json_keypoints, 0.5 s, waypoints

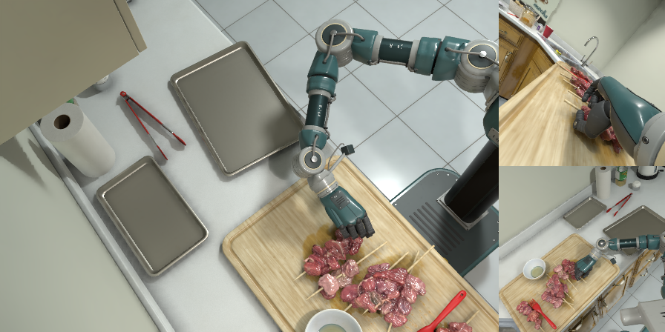R 480 -72 46, 0 53 -85, 3 85 53, 9, tips 18 30 107, 18 64 108, 6 43 74, -10 40 66, -21 39 60. Camera 819 94 1248, -18 -37 -91, -79 60 -9
{"arm": {"points": [479.8, -135.6, 147.9, 479.3, -83.9, 38.7, 480.0, -59.4, 54.1], "thumb": [17.7, 29.9, 106.5], "index": [17.7, 64.3, 107.9], "middle": [6.2, 43.4, 74.0], "ring": [-9.7, 40.0, 66.2], "little": [-21.5, 39.0, 59.7]}}

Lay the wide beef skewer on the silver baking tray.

{"arm": {"points": [483.7, -131.4, 140.3, 480.3, -80.5, 30.8, 481.2, -56.5, 45.5], "thumb": [17.7, 31.3, 106.6], "index": [17.7, 62.8, 107.9], "middle": [6.0, 43.4, 74.1], "ring": [-9.8, 40.2, 66.1], "little": [-21.3, 39.0, 59.7]}}
